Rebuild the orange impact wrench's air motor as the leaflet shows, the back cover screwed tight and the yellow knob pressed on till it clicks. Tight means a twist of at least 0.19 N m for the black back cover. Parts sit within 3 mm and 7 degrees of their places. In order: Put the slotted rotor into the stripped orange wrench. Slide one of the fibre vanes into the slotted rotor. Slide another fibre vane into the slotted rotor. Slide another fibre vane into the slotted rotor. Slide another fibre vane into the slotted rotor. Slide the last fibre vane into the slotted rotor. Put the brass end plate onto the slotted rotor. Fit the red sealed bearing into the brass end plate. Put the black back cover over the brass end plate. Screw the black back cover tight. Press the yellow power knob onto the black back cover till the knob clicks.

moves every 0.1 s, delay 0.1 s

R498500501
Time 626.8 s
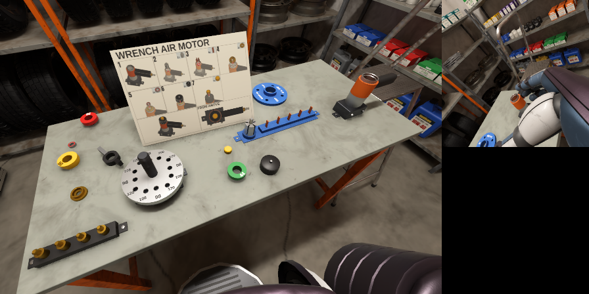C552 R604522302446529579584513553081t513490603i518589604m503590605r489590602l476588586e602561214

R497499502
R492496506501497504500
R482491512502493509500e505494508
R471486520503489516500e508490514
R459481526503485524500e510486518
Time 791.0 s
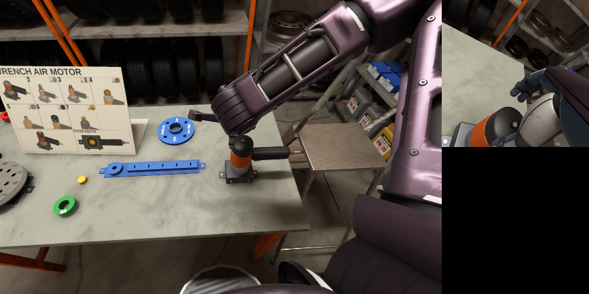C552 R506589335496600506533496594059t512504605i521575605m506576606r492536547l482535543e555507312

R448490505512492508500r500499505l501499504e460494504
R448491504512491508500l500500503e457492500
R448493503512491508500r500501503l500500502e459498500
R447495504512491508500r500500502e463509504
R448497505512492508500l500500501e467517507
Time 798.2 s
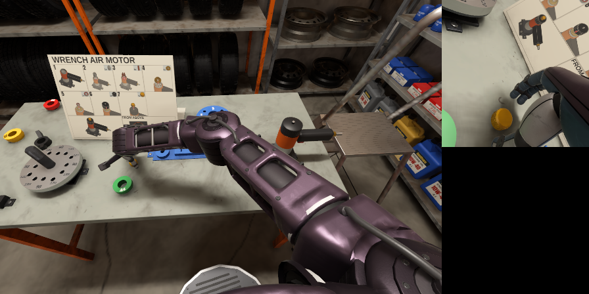C552 R421635346500600500437500577052t513506605i520571605m505571606r492534555l482533549e499570313

Rt500504500i500495500m500494500
Rt500504500i500495500m500494500
Rt500504500i500495500m500494500
Rt500504500i500495500m500494500
Rt500504500i500495500m500494500
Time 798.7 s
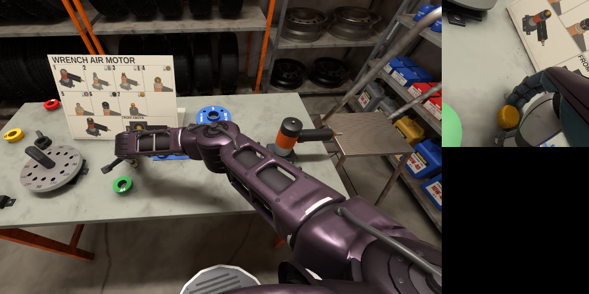C552 R421638346500600500437500577038t513512605i520563605m505562606r492534555l482533549e499573311

Rt500504500i500495500m500494500
Rt500505500i500495500m500494500
Rt500505500i500495500m500494500
Rt500505500i500495500m500494500
Rt500503500i500494500m500496499
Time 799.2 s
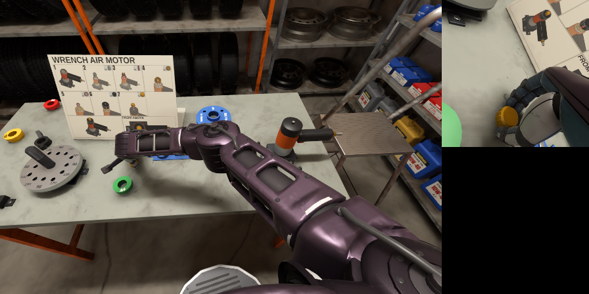C552 R421638346500600500437500577024t513518605i520555605m505553606r492534555l482533549e499573311

Rt500500499i500494500m500499499
Rt501512497i499496498m500494497
Rt502524493i498492496m499489495r500500498l501500498
Rt502525493
Rt502522494i499491497r500500498
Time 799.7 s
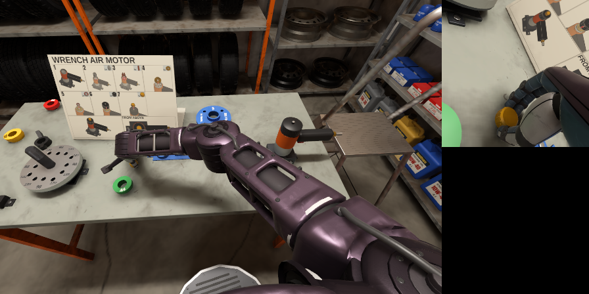C552 R421638346500600500437500577019t513520604i520552605m505551605r492534555l482533549e499573311

Rt502520494r500500498l500500498
Rr500500498
Rr500500498l500500498
hold
Rt501520494r500500498l500501498
hold
Rr500500498l500501498
R501493499
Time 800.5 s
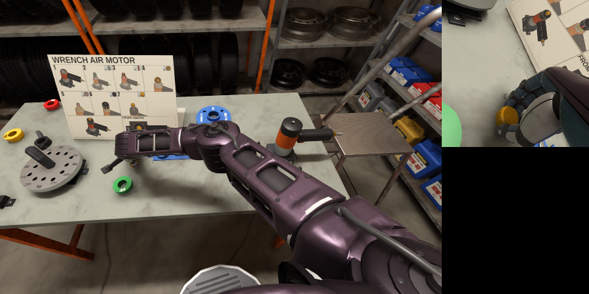C552 R421638346500600500437500577018t513521604i520553605m505551605r492534550l482534544e499573311

R502481499e508498506
R511470500500499499500r499501499l500501499e520499511
R525467501500498499500t501522493i498489496m500489495
R538466502500497500500t502524492i498488496m500488495
R544467502500497500500t502527490i497487495m500486494r500501499
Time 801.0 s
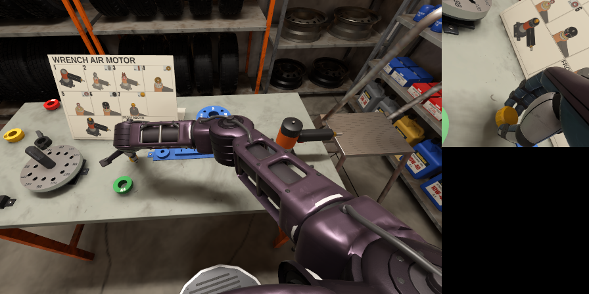C552 R426628346501600500436500577018t513521604i520552605m505551605r491535548l482535543e507572316

R546468501500496500500t502528489i497486495m499486493
R546468501499496500500r500501499
R546468501499496500500
R546469501499496499500e547477506
R547470502499496499500
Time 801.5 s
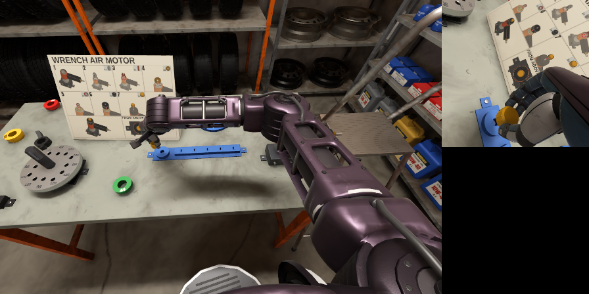C552 R449612347499600501431499572018t512522604i520553605m503551606r491536547l482535542e533564324

R548472502499497499500
R550474501500497500500
R551477501500496500500
R553480502499496499500
R553483502499496499500
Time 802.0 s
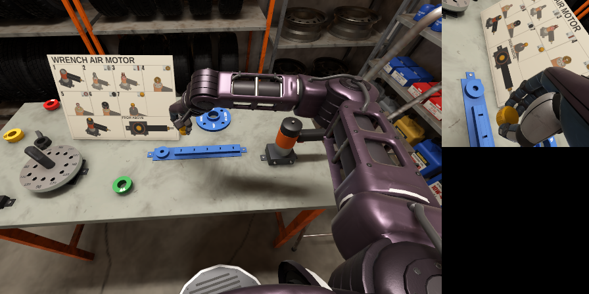C552 R474598349500600501427499568018t512522604i519553605m503551606r491536547l482535542e558555322

R553486502499496500500
R554488502499496500500e546491474
R555491502500497500500e544489471
R555493502500497499500e539493470
R555495502499496499500t501523492i498486495m501487494e537496468
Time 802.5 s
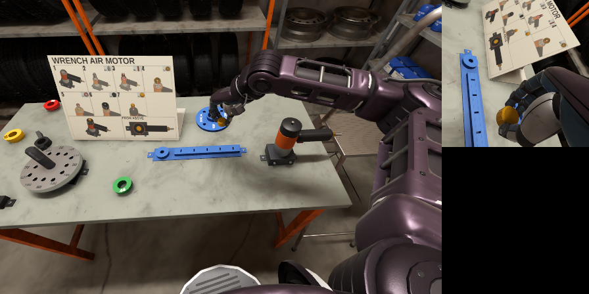C552 R502591350500600501422499563018t512522604i519553605m503551606r491536547l482535542e582551309

R555495502499496500500t502525490m501486493
R555496502500497500500t501524492m501487494
R554496502500497499500t501521493i499489496m501489495
R554495503500496499500t501520494i499490496
R554495503500496500500m499490495
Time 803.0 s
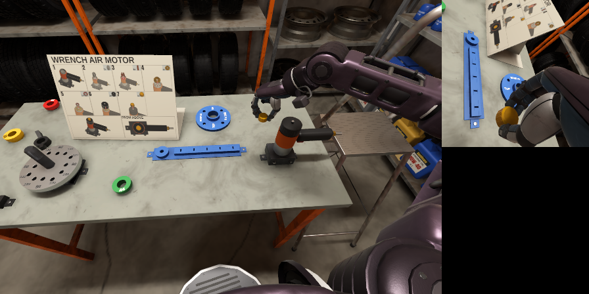C552 R531588351500600500419500558018t512521604i520552605m505551606r491536547l482535542e598549293

R546499502500497500500t502522493i498490496m499489495
R532506501500498499500t503522493
R517508501t503521494i498491497m499490496
R505505500
hold
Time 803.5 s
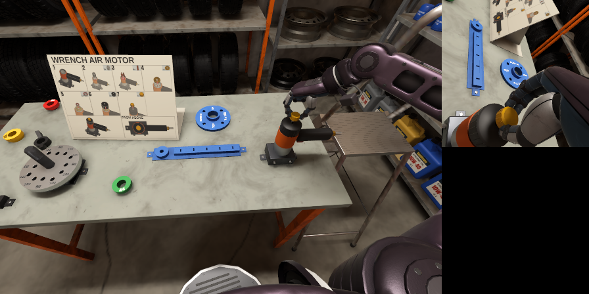C552 R551589352500600500416500554018t511521604i520552605m506552606r491536547l482535542e603548284

R499500499
hold
hold
hold
R498499500t504520494m500489495
hold
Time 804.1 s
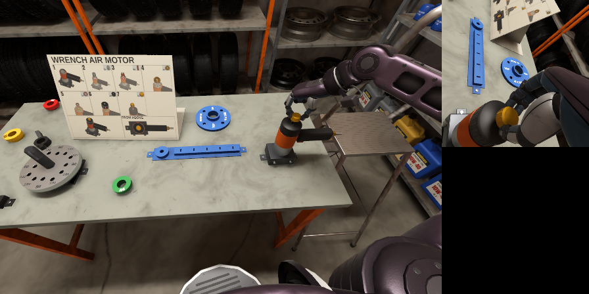C552 R551590352500600500416500554019t511521604i519552605m505552606r491536547l482535542e603548283

hold
hold
R498500499
R498502500499500500500
R498503500499500499500
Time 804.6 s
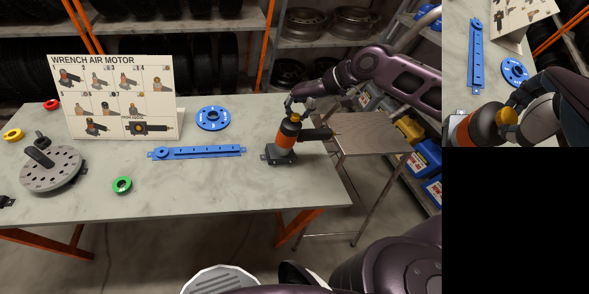C552 R551590352500600500416500554019t513520604i520552605m506551606r491536547l482535542e603548284

R498504500
R498505500
R499505499
R499504499
R499504499
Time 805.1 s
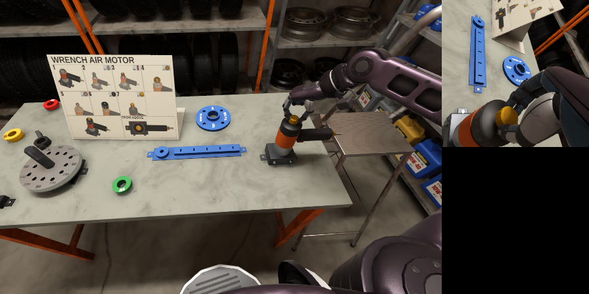C552 R551592352501600499416501554019t513520604i520552605m506551606r491536547l482535542e603549284

R499504500
R499500499t502522493i499490496
R499498499t502525492i498488496m499488495
hold
hold
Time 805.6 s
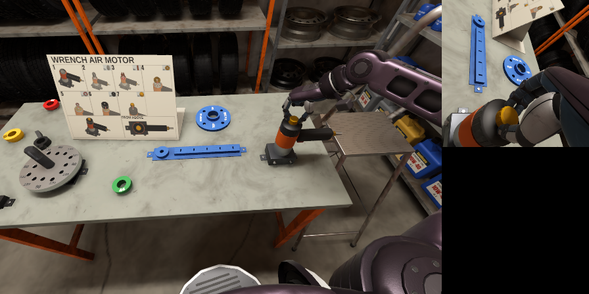C552 R551593352501600499416501554018t513521604i520552605m505551606r491536547l482535542e603549284

hold
hold
Rt502523492
R499500500t501520493i499490496m500490495
R499502500
Rt501520494
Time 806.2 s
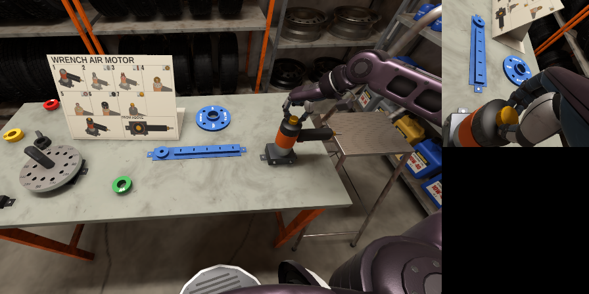C552 R551593353501600499416501554019t513521604i519552605m505551606r491536547l482535542e603549284

Ri499490497
hold
hold
R499500499
R499502499
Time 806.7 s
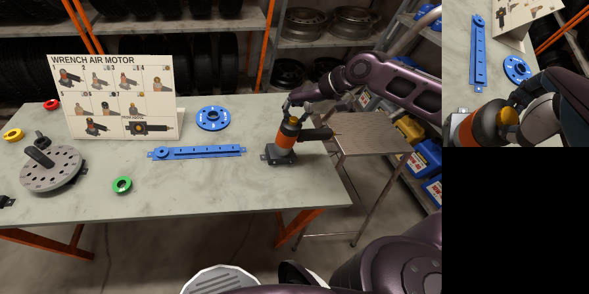C552 R551593353501600499416501554019t512520604i520552605m505551606r491536547l482535542e603549284

R499505499
R499506499
R500507499t503523493
R500509500t504525492i498489496m499489496
R500511500t504528490i497488495m499487495
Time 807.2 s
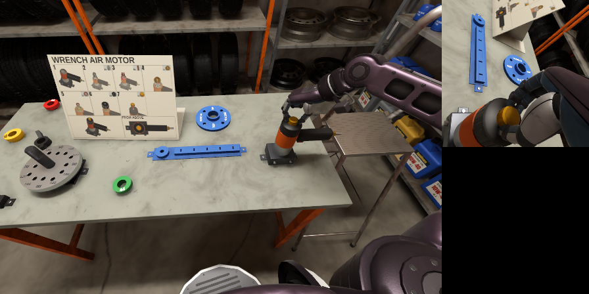C552 R551594353501600500416500554018t512521604i520551605m505551605r491536547l482535542e603549285

R500513500t505529489i497487495
R500514500t504528489i498488495m500486493
R500501501499500500500
hold
hold
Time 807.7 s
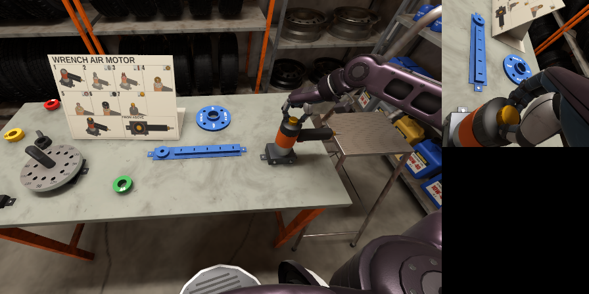C552 R551594353501600500416501554018t513521604i521551605m507551605r491536547l482535542e603550285

hold
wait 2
R499499498
R499497499
R499497499
hold
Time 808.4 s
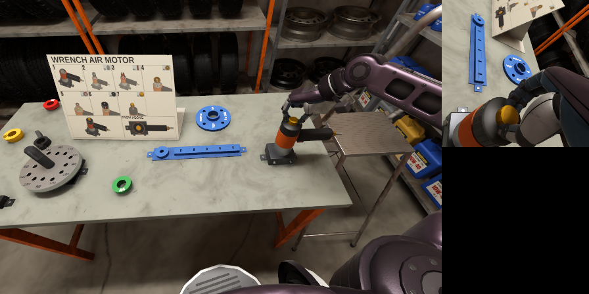C552 R551594353500600500416500554018t513521604i521552605m507551605r491536547l482535542e603549284

hold
R499496499t501515496i498494498m498492497
R499493499t501500500i500499500m500499500
R499483499t500498500i500502500m500502500
R497473499501500500500t500496500i500504500m501504500
R492465497506500500500t499491500i500510500m501513499r500500501l500499501
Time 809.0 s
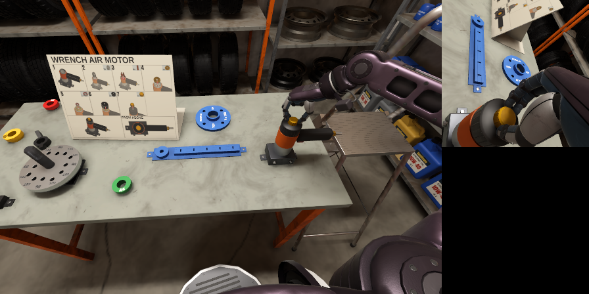C552 R551591353500600500416500554020t514519604i521553605m507552606r491536547l482535542e603549284

R485461496511500500500t499481500i500522501m500520500r500497503l501497503
R480461495515499500500i499521500m499522499r500498505l500499504
R476464495516499501500i499515500m498515500r500499503l500499503
R471471495517500501500r500500502l500500504
R468480495516500501500r500500502
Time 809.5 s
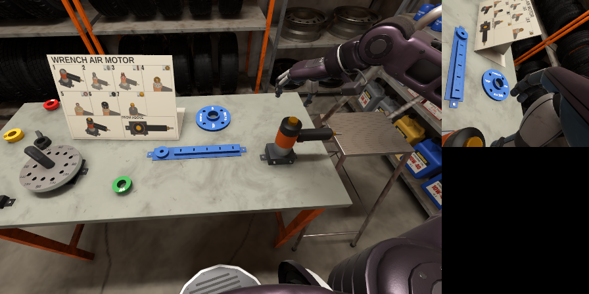C552 R543572352500598520416489553063t513501604i520577605m507577605r492534551l482534546e604546283

R469488496514500501500l501500503
R475494496510500501500r500500502
R485498497505499501500r500500502
hold
Rr500500501
